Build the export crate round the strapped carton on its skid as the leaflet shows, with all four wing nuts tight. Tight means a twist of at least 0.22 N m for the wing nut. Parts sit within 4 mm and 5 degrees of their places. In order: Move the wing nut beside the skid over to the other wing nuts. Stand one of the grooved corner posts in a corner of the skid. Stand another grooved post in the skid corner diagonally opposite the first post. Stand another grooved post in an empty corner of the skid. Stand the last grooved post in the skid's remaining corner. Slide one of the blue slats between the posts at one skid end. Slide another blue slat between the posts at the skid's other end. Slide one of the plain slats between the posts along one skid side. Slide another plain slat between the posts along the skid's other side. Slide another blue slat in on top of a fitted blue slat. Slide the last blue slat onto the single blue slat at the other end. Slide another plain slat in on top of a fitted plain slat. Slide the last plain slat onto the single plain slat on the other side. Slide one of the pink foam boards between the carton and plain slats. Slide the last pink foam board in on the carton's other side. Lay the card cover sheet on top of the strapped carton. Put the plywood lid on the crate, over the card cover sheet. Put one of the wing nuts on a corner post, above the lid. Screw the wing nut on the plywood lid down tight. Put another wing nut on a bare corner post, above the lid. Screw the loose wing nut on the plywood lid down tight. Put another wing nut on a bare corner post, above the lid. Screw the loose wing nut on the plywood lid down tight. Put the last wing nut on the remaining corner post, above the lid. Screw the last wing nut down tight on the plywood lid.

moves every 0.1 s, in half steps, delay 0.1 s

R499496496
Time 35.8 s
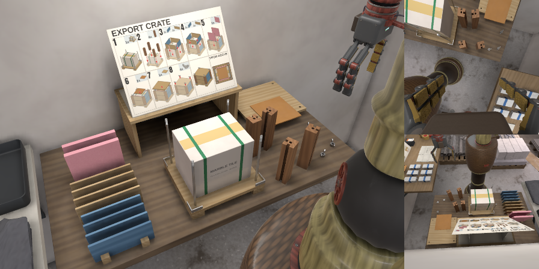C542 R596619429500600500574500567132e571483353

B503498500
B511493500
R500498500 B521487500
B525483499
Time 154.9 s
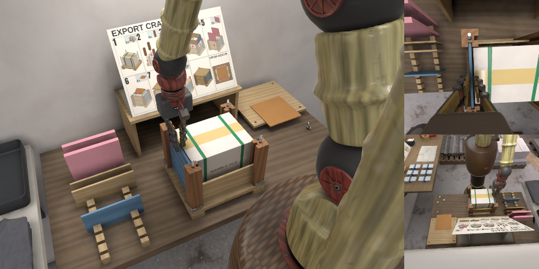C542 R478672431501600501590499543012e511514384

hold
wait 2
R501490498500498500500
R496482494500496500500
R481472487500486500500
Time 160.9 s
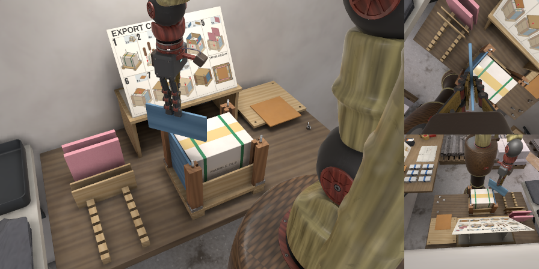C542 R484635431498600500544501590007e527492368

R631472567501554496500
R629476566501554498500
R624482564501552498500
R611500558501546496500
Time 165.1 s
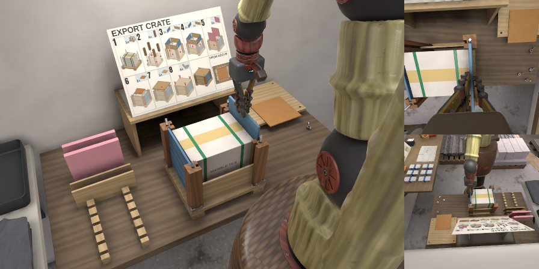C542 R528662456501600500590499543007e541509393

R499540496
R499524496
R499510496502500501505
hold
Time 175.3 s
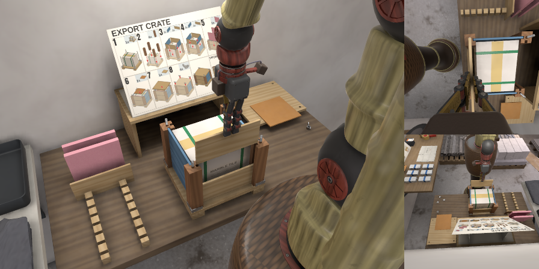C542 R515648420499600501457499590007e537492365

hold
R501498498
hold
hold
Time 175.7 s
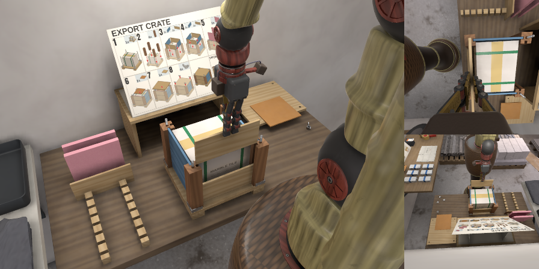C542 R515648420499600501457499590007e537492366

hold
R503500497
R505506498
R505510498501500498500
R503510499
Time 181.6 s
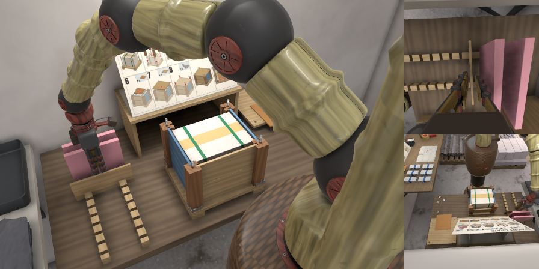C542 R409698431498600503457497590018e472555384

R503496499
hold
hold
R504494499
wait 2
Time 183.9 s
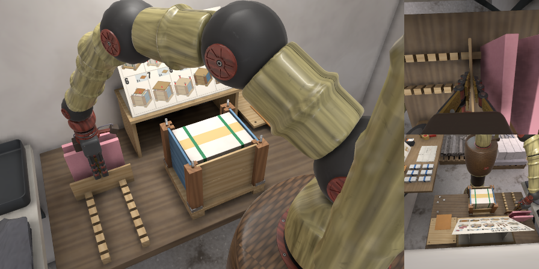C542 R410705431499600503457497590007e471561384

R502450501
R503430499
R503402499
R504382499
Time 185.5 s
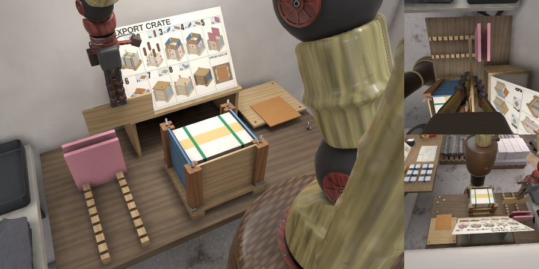C542 R441637445498600503457496590007e504507379

R633462555
R633462555
R630468553
R625476550
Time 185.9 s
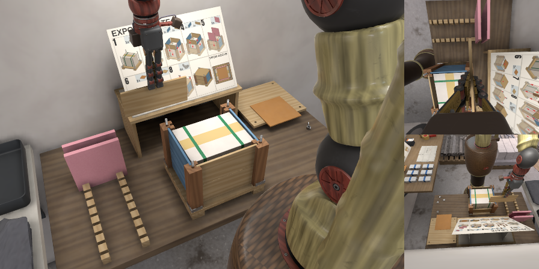C542 R464631455498600503457496590007e515502380

R608498544
R589522535
R565548525
R545562518503500499500
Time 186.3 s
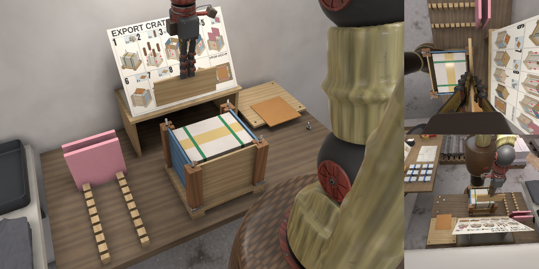C542 R486630464498600503457497590007e525501384

R523570506
R510566501
R501548496
R499530496
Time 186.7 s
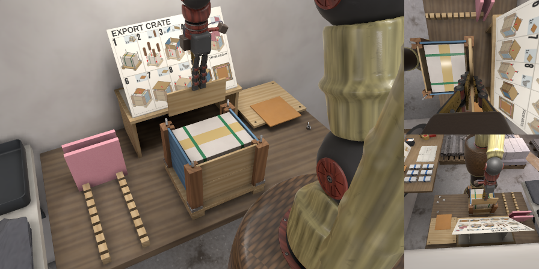C542 R492645467498600503457496590007e525508391

R499510496
hold
hold
hold
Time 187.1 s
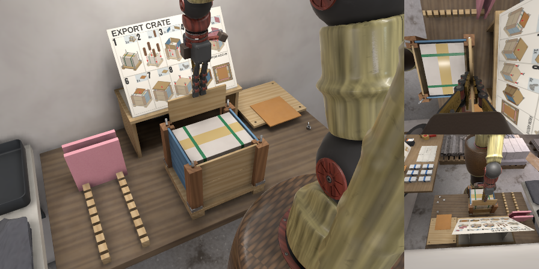C542 R492648467498600504457496590007e525509391

hold
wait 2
R497496497
hold
hold
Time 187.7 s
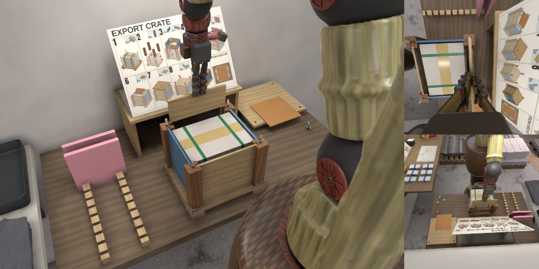C542 R492648467498600504457496590007e525509391

hold
R501498498
R501500498
R503504497
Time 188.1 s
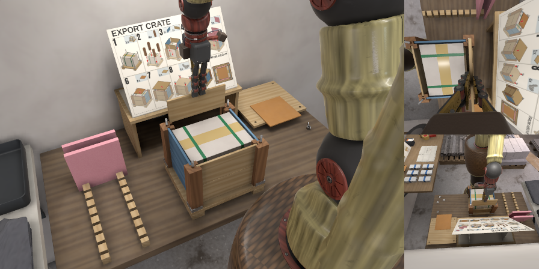C542 R492649467498600504457496590007e525509392

R503506497
R501508496
R499508497
R499508497
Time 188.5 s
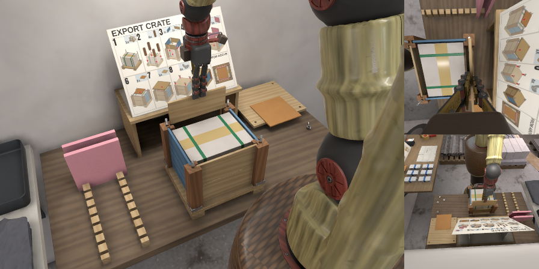C542 R492651467498600504457496590007e524510392

R501508498500498500500
hold
hold
hold
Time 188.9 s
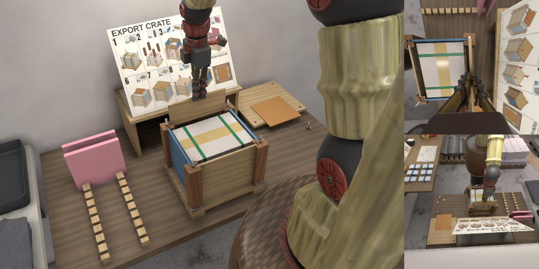C542 R492652467498600503456497590007e524511393

R499504496
R499514496
R499534496
R501548498
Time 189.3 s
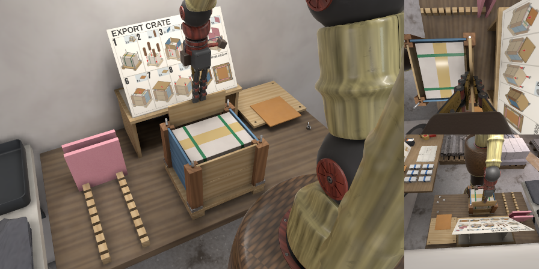C542 R492656467498600503456496590007e523513395

R501562498
R501564498
R501556498
R501542498
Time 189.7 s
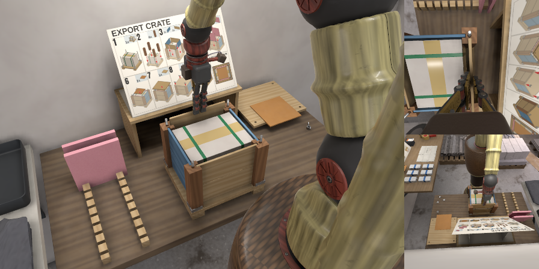C542 R492667467498600503456497590007e522520398

R501524496
R501510496500500500506
R499502497
hold
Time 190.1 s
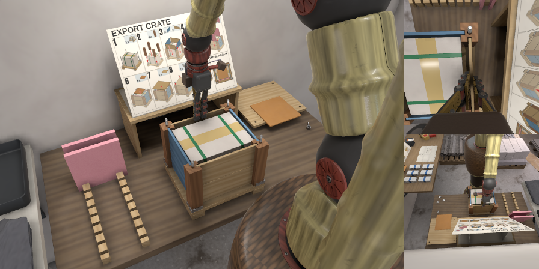C542 R492673467498600503456497590007e521524401

hold
R501496496
hold
hold
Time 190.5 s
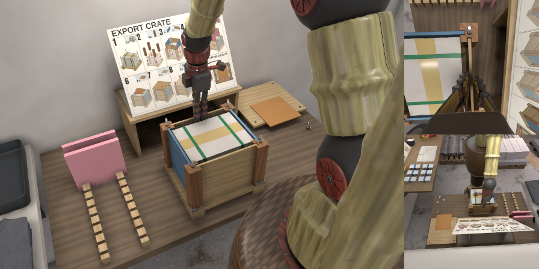C542 R492673467498600503456497590013e521524401

hold
R499490497
R493480495
R482468492
R467460486500500500503
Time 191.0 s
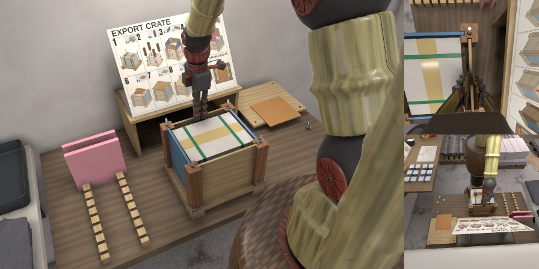C542 R492671467498600503456497590013e521523400

R443450480
R424444476500500500504
R403444468
R387448465498500499507
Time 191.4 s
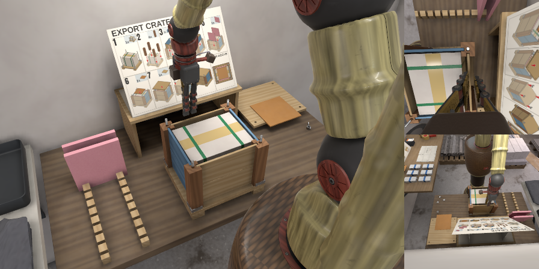C542 R479661463498600503456497590014e515517394

R377456464
R375464465
R377482464
R377496464499500502505
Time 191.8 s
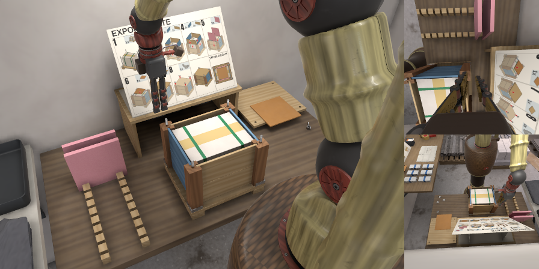C542 R455654456499600503456497590020e503518388

R380516462497500501500
R379528464497500501504
R383544466
R387552467
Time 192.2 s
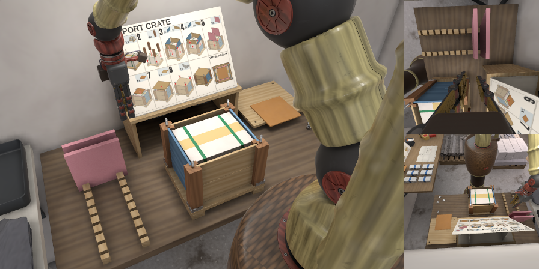C542 R433657449500600501456499590028e492525387

R400558470
R414556474
R437550480
R456540487499500502503
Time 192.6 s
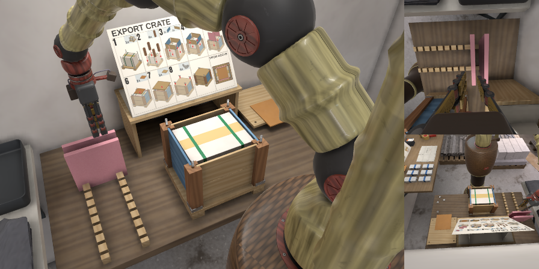C542 R411668443500600501456499590027e479539386

R477528494
R491520497
hold
R503500499
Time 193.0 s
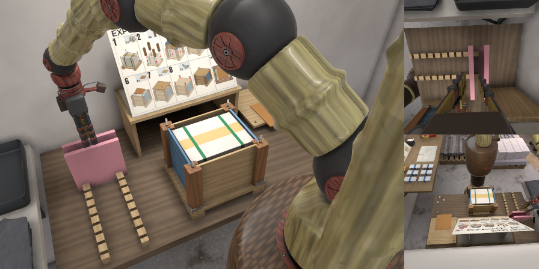C542 R404675441500600500456500590030e474548386

hold
hold
hold
hold
hold
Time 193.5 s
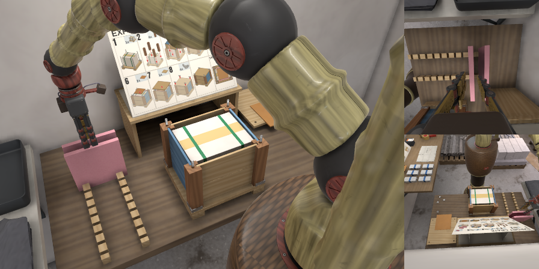C542 R404676441500600501456499590030e474548386

hold
R504496499
R506496500
R508496501
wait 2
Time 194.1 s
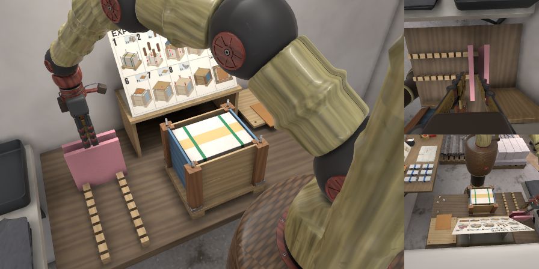C542 R405675441500600501456499590030e474547386

hold
R503504499
R503512499
R503522499500502500500
R502526501500502500480
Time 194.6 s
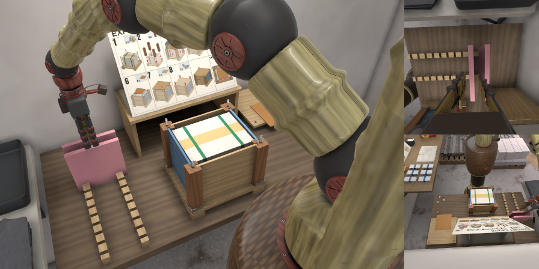C542 R405677441500600500456500590030e474549386

R503526499
R503518499
R503506499
hold
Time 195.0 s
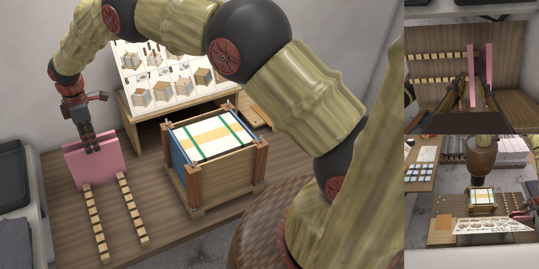C542 R405683441500600500457500590030e473553387

hold
hold
hold
hold
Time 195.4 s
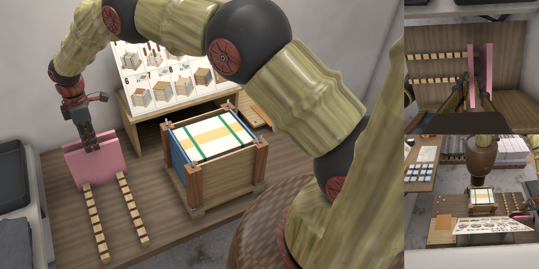C542 R405683441500600500457500590013e473553387

hold
R504488499
R504476499
R502452501
R502432501
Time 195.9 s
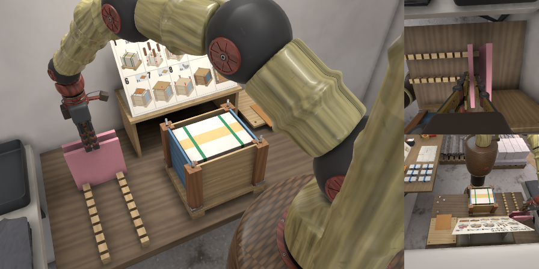C542 R405681441500600500457500590012e474550386

R502404501
R505388498
R504370499
R511364498
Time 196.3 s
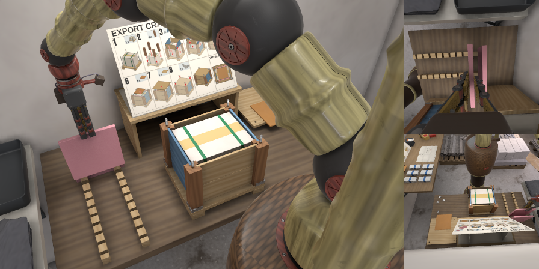C542 R405665441500600501457499590012e476540384

R524370498
R544386494
R567406489
R590420485
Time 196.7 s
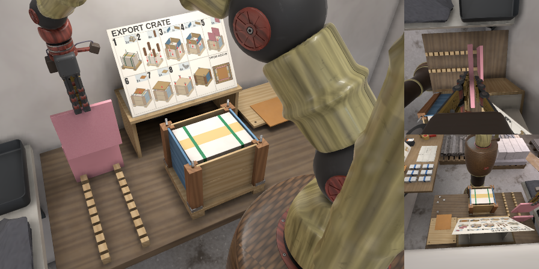C542 R409640441499600501457499590012e483524380

R613436480498500499500
R626448478
R638458476
R638460476
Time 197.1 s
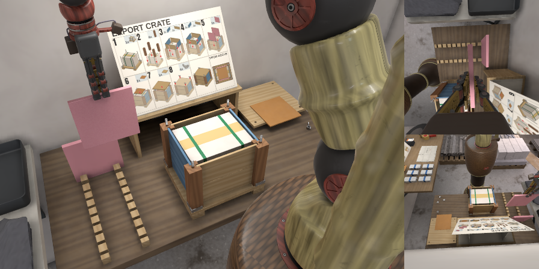C542 R432626437499600501457499590012e502502372

R638460476
R639460476
R641460477
R641460477
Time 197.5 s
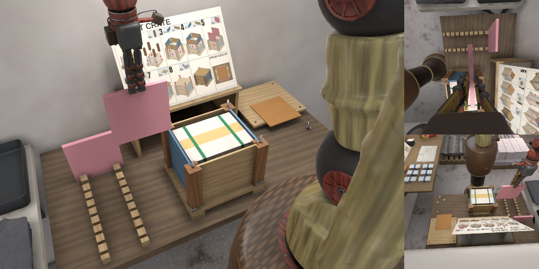C542 R456620433498600501457498590012e515493366

R640460475
R640462475
R638464476
R631470478
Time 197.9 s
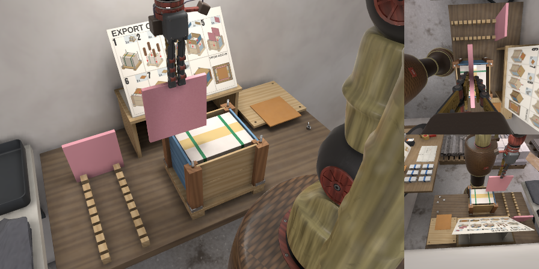C542 R486611428498600501457498590012e536482352

R615490479
R600512482
R575538486
R554552491
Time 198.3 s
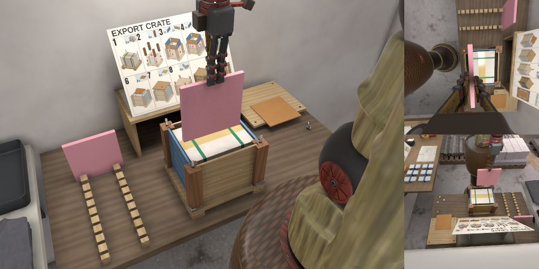C542 R506610424498600501457499590012e542479347

R532562494
R517560495
R506546496
R501528496501500498500
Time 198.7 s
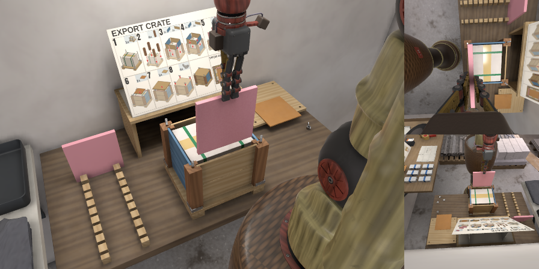C542 R514623423499600500457500590012e542483352

R501510496
hold
hold
hold
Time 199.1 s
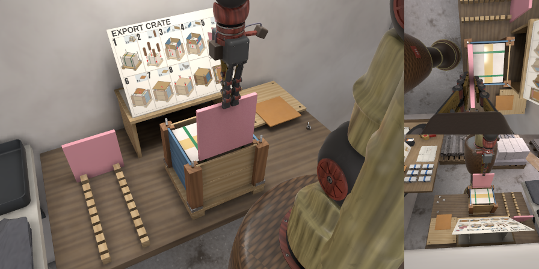C542 R514626423500600500457500590012e541483353

hold
hold
R501498498
R499500497
hold
